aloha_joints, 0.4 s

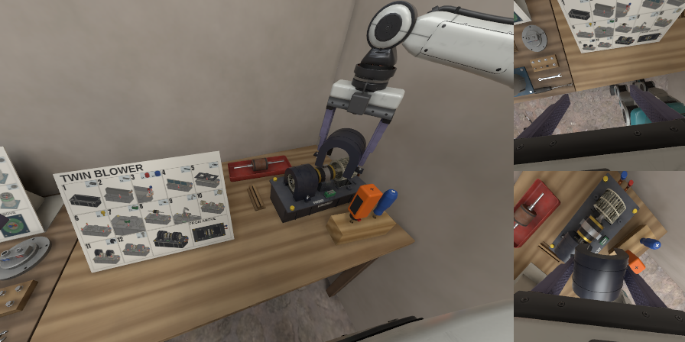R joints 119 58 -104 95 106 -100 88, 459 -334 292, 0 0 -100, -78 -62 0, 97. L joints 149 65 -113 112 -56 110 -132, 330 320 387, 0 0 -100, 0 -100 0, 128. Torso joints 406. Base. Camera 151 -21 562, 72 -19 -67, -25 -97 0
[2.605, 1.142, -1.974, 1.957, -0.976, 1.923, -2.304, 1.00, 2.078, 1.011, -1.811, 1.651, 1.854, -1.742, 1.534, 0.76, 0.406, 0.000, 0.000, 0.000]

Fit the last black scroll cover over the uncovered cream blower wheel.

[2.605, 1.141, -1.973, 1.955, -0.976, 1.924, -2.304, 1.00, 2.062, 0.986, -1.878, 1.404, 1.808, -1.719, 1.599, 0.68, 0.406, 0.000, 0.000, 0.000]
